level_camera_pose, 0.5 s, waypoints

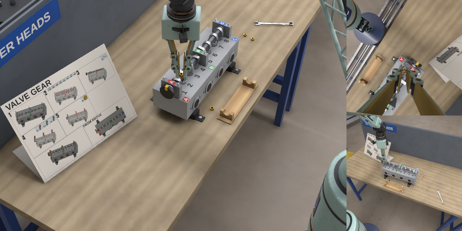R 26 1206 1300, 1 100 1, -100 1 7, 11. Camera 1438, 0 74 67, 100 0 0
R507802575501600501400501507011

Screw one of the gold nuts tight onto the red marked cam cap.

R504806572500600500400500500000
